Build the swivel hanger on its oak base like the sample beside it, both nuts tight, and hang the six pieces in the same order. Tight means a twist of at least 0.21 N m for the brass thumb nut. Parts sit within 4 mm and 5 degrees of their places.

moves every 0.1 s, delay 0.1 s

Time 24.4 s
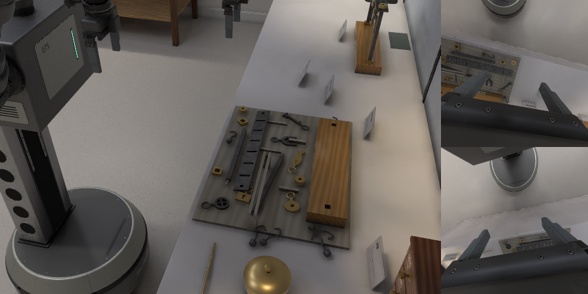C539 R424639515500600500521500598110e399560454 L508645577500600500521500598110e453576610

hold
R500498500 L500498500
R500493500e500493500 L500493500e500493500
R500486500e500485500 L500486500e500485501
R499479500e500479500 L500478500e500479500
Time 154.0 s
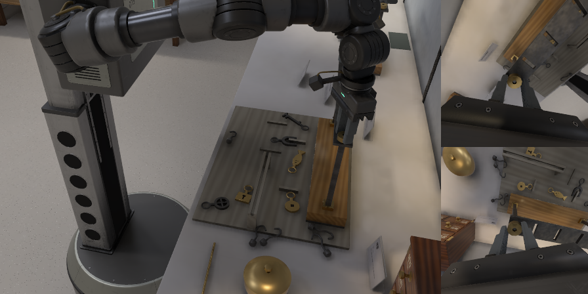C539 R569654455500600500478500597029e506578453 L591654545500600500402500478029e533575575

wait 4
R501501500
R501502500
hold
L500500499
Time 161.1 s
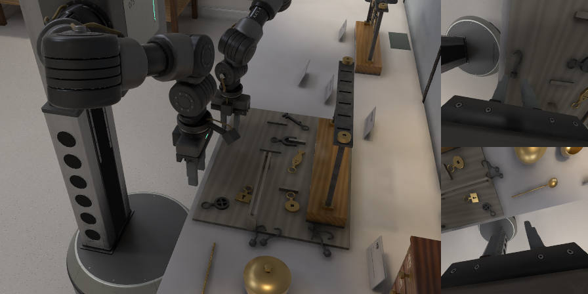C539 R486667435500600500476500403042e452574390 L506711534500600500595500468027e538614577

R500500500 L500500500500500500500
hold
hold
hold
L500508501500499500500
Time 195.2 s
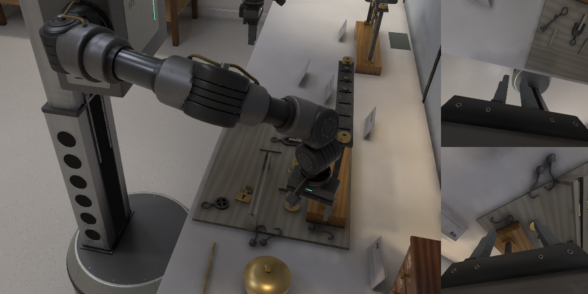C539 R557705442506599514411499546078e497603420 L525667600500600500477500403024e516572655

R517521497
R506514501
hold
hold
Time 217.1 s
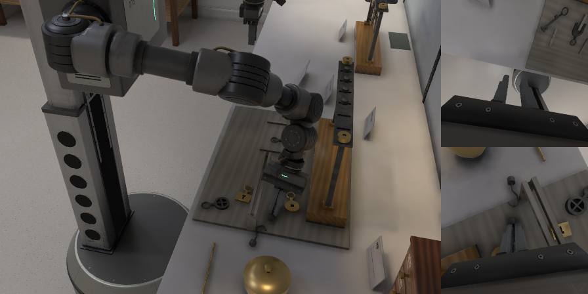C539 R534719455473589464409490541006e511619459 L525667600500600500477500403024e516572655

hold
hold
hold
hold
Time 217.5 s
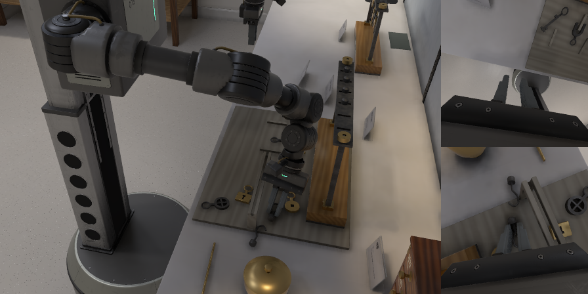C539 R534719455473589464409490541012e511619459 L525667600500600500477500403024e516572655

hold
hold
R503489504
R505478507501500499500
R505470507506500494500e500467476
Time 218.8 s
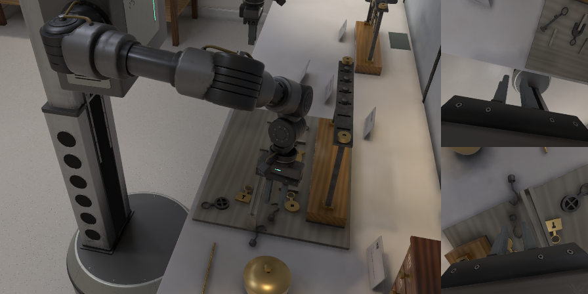C539 R534711456491598481409500541026e505606435 L525667600500600500477500403024e516572655

R499500499
hold
hold
hold
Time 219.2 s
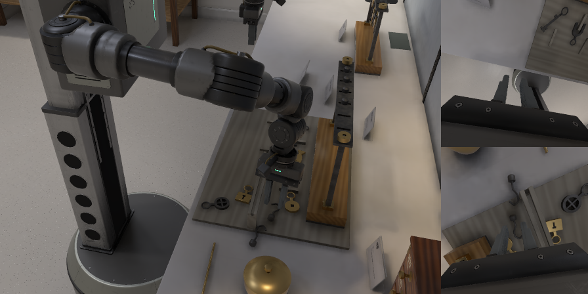C539 R534711455491598481409500540026e505606435 L525667600500600500477500403024e516572655

R499508497500498500500
R498516494500496500500
R497520493501496500500
R498519493501497500500
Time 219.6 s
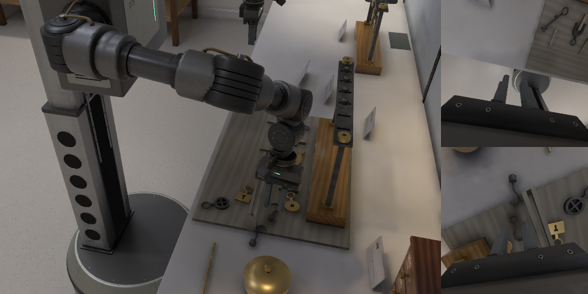C539 R534714454492598481408500538026e505608435 L525667600500600500477500403024e516572655

R499515495500498500500
R499512497
hold
hold
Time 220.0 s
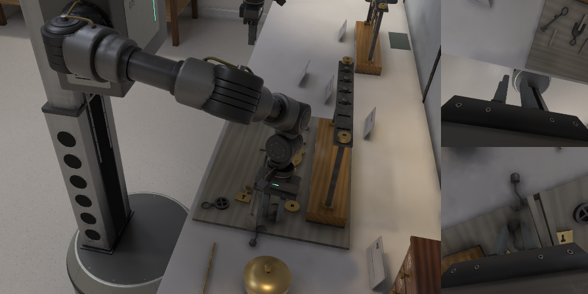C539 R533720452492598481406499535026e504613434 L525667600500600500477500403024e516572655

R499500500
R499500500500500500497
hold
hold
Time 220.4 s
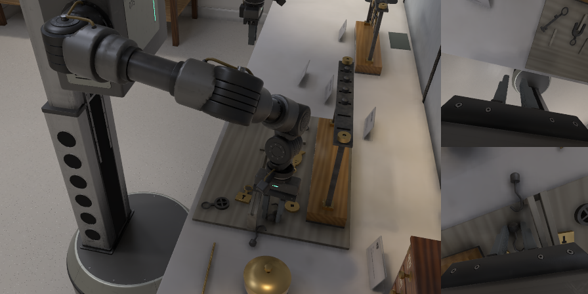C539 R533721452492598481406499535026e504613434 L525667600500600500477500403024e516572655

R500500500500500500497
hold
R500500500500500500497
hold
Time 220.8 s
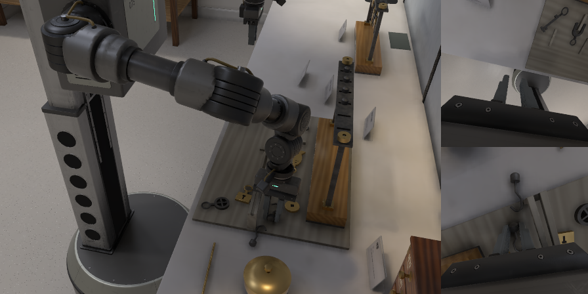C539 R533721452492598481406499535020e504613434 L525667600500600500477500403024e516572655

R500500500500500500497
hold
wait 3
R500485500
R501469501500501500500e499475496
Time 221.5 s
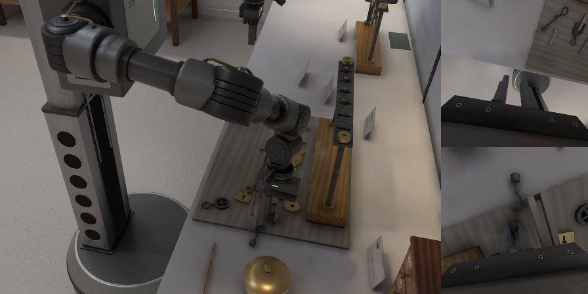C539 R533721452492598481406499535017e504613434 L525667600500600500477500403024e516572655

R505450506501504499500e498464494
R509441512501509498500e498459498
R515437519502514496500e498459502
R519440524503518496500e500464509
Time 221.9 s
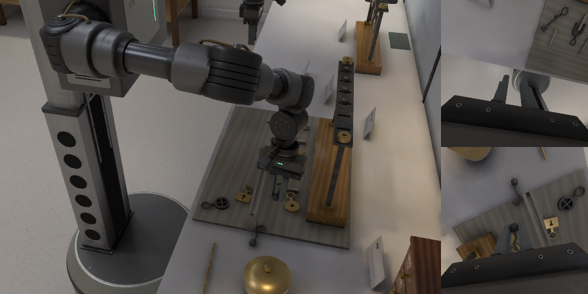C539 R535701455493598483410501543017e504601432 L525667600500600500477500403024e516572655

R521442527504521496500e500462514
R523444529504523496500e501463520
R527450534505527495500e502466526
R531459540506531495500e505475533
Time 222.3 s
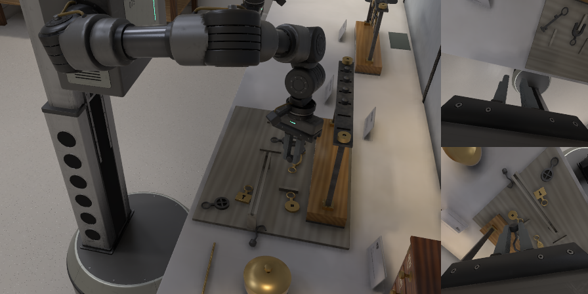C539 R544677466495599490426503568017e504585437 L525667600500600500477500403024e516572655

R533471541506532495500
R533481537506529496500
R532486523504520497500
R530485508502510499500
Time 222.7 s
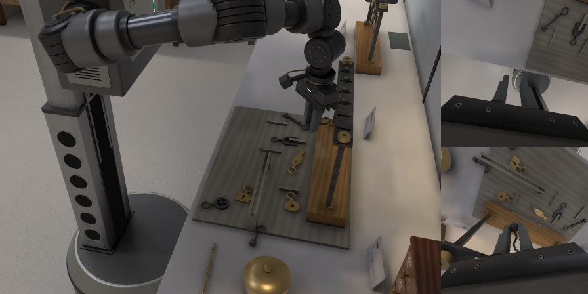C539 R558666482499600499461500592017e506580450 L525667600500600500477500403024e516572655

R520481500
R509477499500501499500
R503476499
R503476499
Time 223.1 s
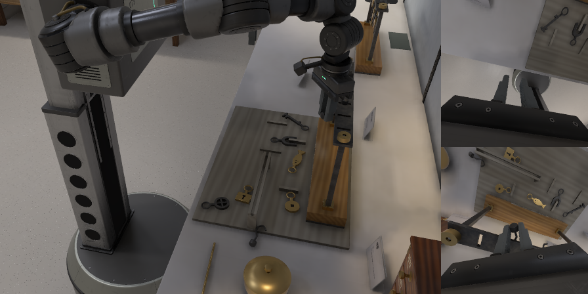C539 R565659483500600500466500594017e508579460 L525667600500600500477500403024e516572655

R507479497500500500508
R513481496
R515481496
R514480498500499500500
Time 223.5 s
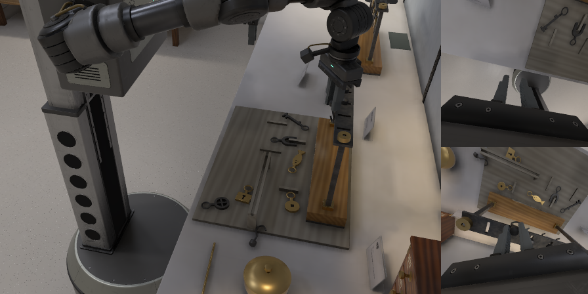C539 R568650481500600500466499594018e507575465 L525667600500600500477500403024e516572655

R508478499500497499500
R502478499501493499500
R497485499504480498500
R495494499508466498500
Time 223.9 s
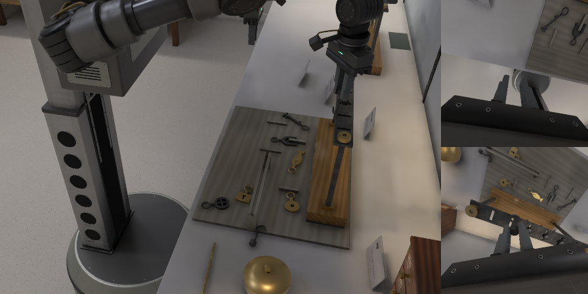C539 R571642481500600501459499591017e507573473 L525667600500600500477500403024e516572655

R494499499510456496500
R493500500511452494500
R493499501511452491500
R493498501510455490500
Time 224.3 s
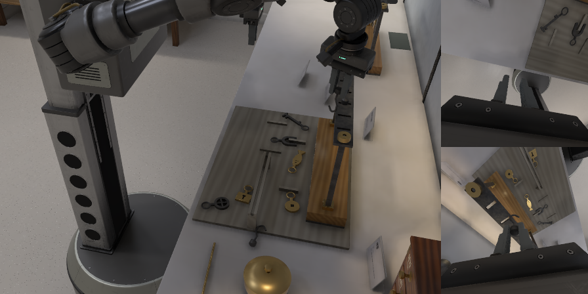C539 R568641481502599516414494551017e504568460 L525667600500600500477500403024e516572655

R494499501507467492500
R497501501505480495500
R499501500502491498500
hold
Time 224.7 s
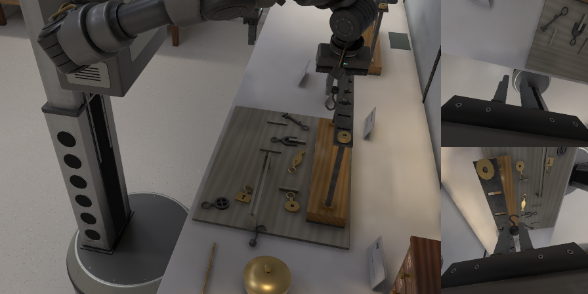C539 R567641481503597526401500512017e501566449 L525667600500600500477500403024e516572655

hold
hold
hold
hold
R506500499498493499500
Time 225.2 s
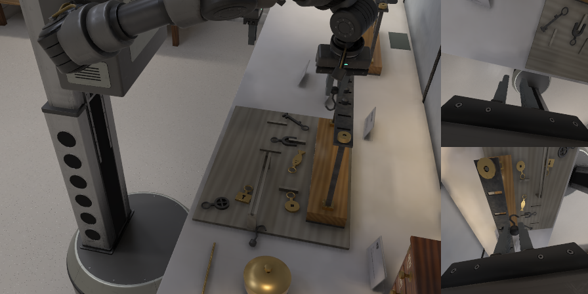C539 R566641481503597526401500510017e501566448 L525667600500600500477500403024e516572655

R513499498495487498500
R518499498495486498500
R519499498496490498500
R515502497
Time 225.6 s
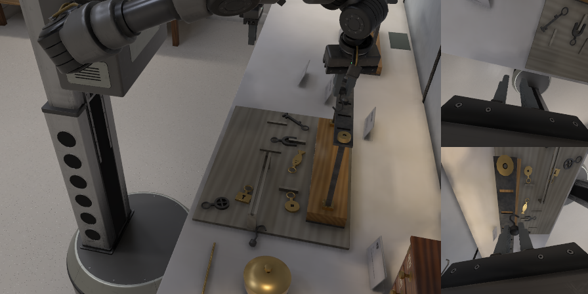C539 R572641480501598521400502495017e503567457 L525667600500600500477500403024e516572655

R510505497499498499500
R504507498
R502508499
R500508500
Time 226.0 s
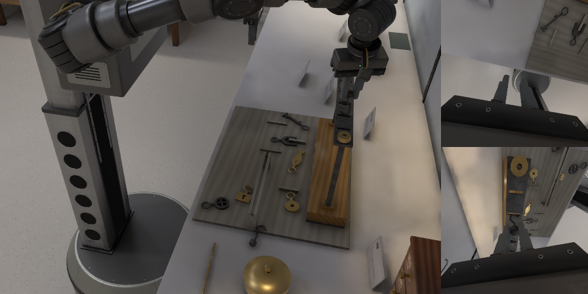C539 R575643480501598520400503492017e505570463 L525667600500600500477500403024e516572655

R500508500
hold
R500502499
hold
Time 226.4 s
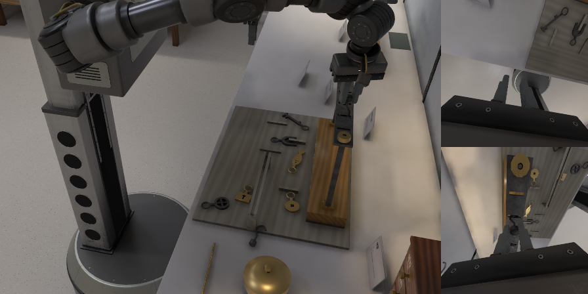C539 R575646480501598520400503492017e506572462 L525667600500600500477500403024e516572655

hold
hold
R500507500
R499515500
R499520500
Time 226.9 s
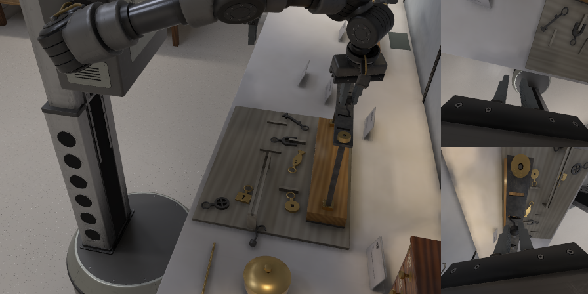C539 R575647480502598519400503492017e506572462 L525667600500600500477500403024e516572655

R500520500
R499516500
R499510500
R499504500
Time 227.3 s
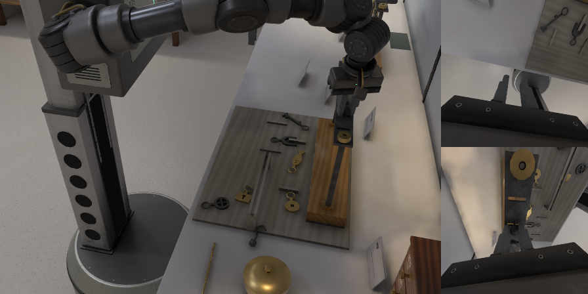C539 R575655480501598520400503492017e507576460 L525667600500600500477500403024e516572655

R499501500500500500510
R500500500500500500507
hold
hold
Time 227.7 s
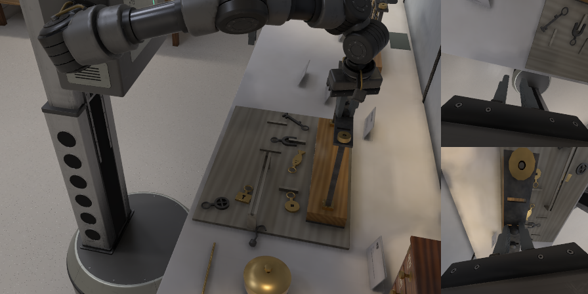C539 R575655480502598520400503492024e507577460 L525667600500600500477500403024e516572655

hold
hold
hold
hold
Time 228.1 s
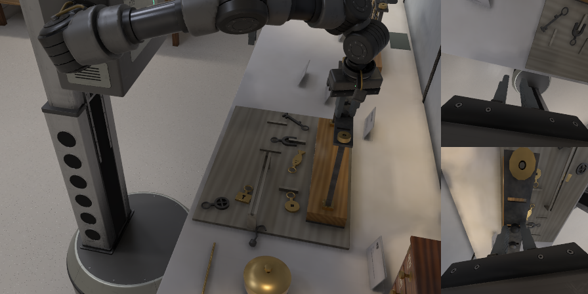C539 R575655480502598520400503492024e507577460 L525667600500600500477500403024e516572655

hold
hold
hold
hold
R499486499
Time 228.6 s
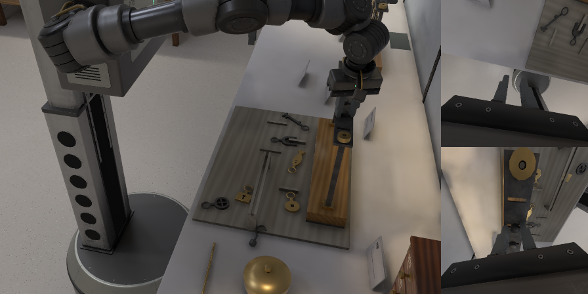C539 R575655480502598520400503492024e507577460 L525667600500600500477500403024e516572655

R496473498500497500500
R487473494499489498500
R476485489498479496503e487479473
R462502479497466494500e482484451
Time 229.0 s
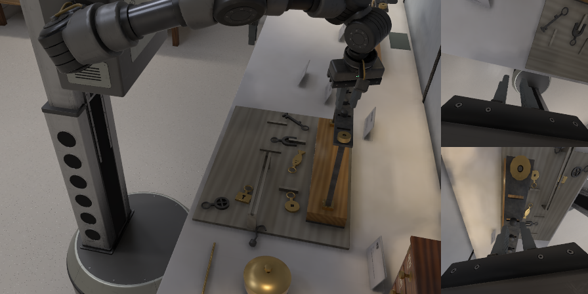C539 R573648479501598519401504486024e505571459 L525667600500600500477500403024e516572655

R450516472496454493500
R443523469496448492500e472490438
R441526470496446493500e472499443
R445529470496446494500e476508450
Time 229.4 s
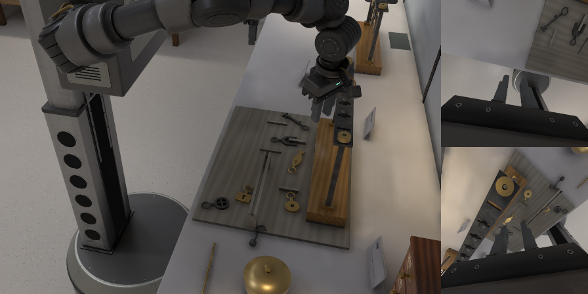C539 R555652469501599515425511434027e496565437 L525667600500600500477500403024e516572655

R450536468495445495500e480516455
R460544467495448496500e486527461
R469552467496449496500e491537466
R476556467496451497500e494540472
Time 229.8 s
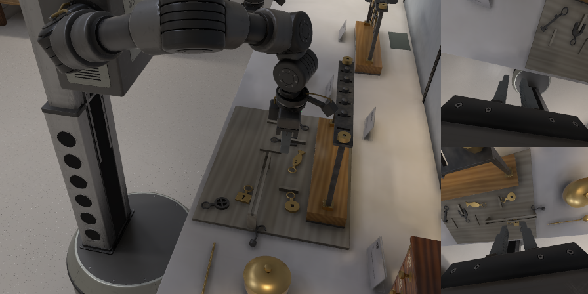C539 R535666457501600509491509401027e487571418 L525667600500600500477500403024e516572655

R479558467496453498500e494542475
R480559467496453498500e494545479
R482557468497455499500e492544481
R483554471497459499500e490543482
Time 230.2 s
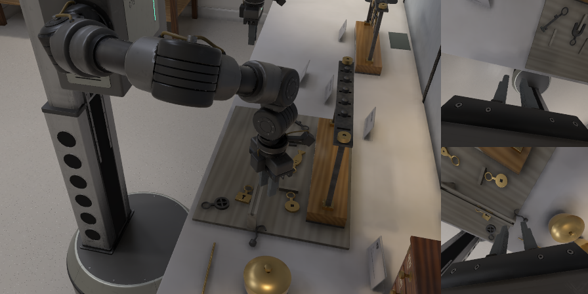C539 R526689443500600504554503416027e485588408 L525667600500600500477500403024e516572655

R486549477497466499500e492538487
R492539486498479500500e497531494
R496530494499490500500e500526498
R500516499e499517499
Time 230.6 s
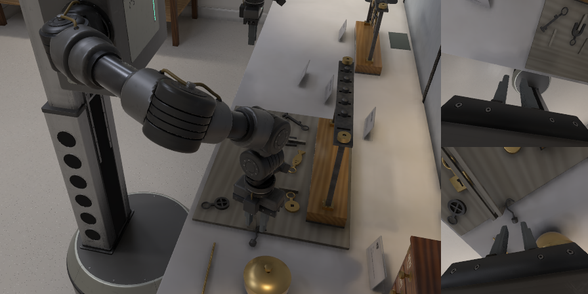C539 R521709434500600500586501449027e482604403 L525667600500600500477500403024e516572655

R500506500e498511498
Re499504499
hold
hold
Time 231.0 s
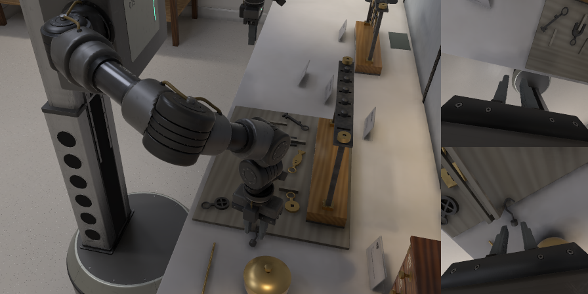C539 R520714433500600500587500451027e481609402 L525667600500600500477500403024e516572655

hold
hold
R499508501
R499516501500501500500
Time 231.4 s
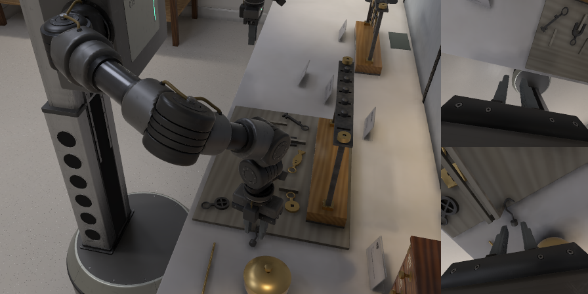C539 R521714434500600500587500451027e481609402 L525667600500600500477500403024e516572655

R499521500
R500519500
R499515500
R499510500
